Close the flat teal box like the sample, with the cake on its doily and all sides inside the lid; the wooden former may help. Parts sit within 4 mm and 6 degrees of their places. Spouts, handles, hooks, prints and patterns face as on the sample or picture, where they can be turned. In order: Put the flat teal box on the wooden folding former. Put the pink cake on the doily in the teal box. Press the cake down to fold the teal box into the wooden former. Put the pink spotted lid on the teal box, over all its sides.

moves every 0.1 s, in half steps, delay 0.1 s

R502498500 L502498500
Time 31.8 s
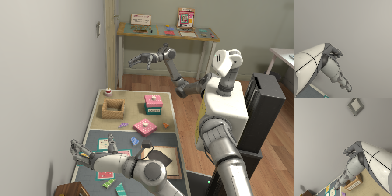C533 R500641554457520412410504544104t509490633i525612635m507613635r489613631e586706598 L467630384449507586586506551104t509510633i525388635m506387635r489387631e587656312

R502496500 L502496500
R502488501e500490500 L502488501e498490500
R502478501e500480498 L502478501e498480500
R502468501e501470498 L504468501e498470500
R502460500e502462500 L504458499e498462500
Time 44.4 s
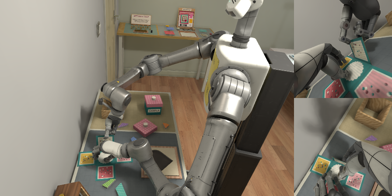C533 R464693450478573435489564576005t517535622i519566624m507547580r489544572e519632538 L463704430455589511586546478025t515470634i525428636m506428635r489428631e544651341

R498508525t501504501i500495500
R499508521t501504501i500495500
R500508516t501505500i501494500
R501506514t501506500i501494500
R500504510t500502499i500499499
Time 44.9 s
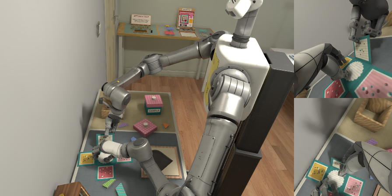C533 R464696456478573435489564576000t518542623i520558625m507547580r489544572e520632542 L463704430455589511586546478026t515470634i525428636m506428635r489428631e544651341

R501502506t500504498i500496497m500500499r500500499
Rt501507497i501492495m500500496r500500497
Rt501509496i502490494
Rt501509496i502491495m500500497r500500497
Rt501509497m500500497r500500497
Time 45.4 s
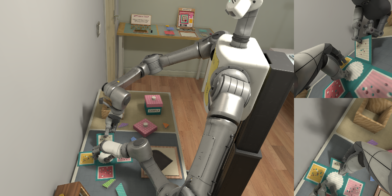C533 R464697456478573435489564576000t519544622i520556623m507547577r489544569e520633542 L463704430455589511586546478026t515470634i525428636m506428635r489428631e544651342

Rt500509497m500500497r500500497 L504504501
Rt500509497m500500497r500500497 L508492500500500502500
Rt500509497m500500497r500501497 L515476494e499486486
Rt500509497m500500497r500501497 L527456477e506466468
R502494501t500508497m500500497r500501497 L535440460t501495500e517448452
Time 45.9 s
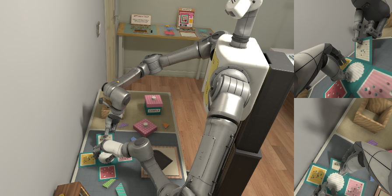C533 R463697456478573435489564576000t519544622i520557623m507547572r489544564e520633543 L465700429454588511586547479035t513480635i525428636m506428635r489428631e545648338

R502474501t500508496m500500497 L532430447t502491499e519430444
R502452501t500508496m500501497r500501498 L523424443e517418442
R501428504t500508497 L512420441t501495499e511406446
R501412512t500508497m500501499r500501499 L504420441e509398452
R503412538498502500500t500508497 L498416443e510390456
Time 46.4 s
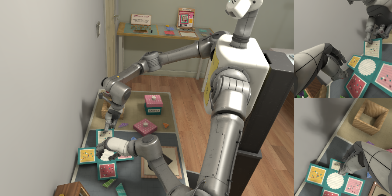C533 R463685457478573435489564576000t519544622i520557623m507548568r489546561e518626546 L471681414454588512586547479026t515471634i525428636m506428635r489428631e550624323

R504424565496502499500t500508497 L498416443e513380462
R504446590496502499500t500509497 L496416443e512370472
R505464604498504499500t500509497 L496418443
R504474608496504499500t500509497 L497424447
R504476606496504499500t500508497 L499432453
